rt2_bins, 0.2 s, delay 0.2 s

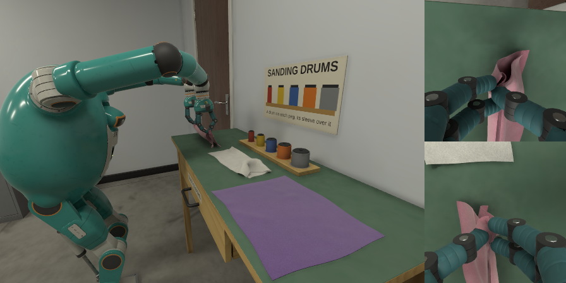R 547 -82 948, 7 0 -100, -100 0 -7, 0, tips 0 -15 144, 12 1 145, -12 2 145. L 552 158 949, 8 0 -100, 100 0 8, 0, tips 0 5 143, 12 -7 145, -12 1 144. Base. Camera 276 -953 1160, 31 91 -28, 94 -33 -5

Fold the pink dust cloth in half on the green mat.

0 116 128 122 128 125 128 255 128 128 128 128 128 128 128 128 128 116 128 122 128 125 129 255 128 128 128 128 128 128 128 128 128 128 128 128
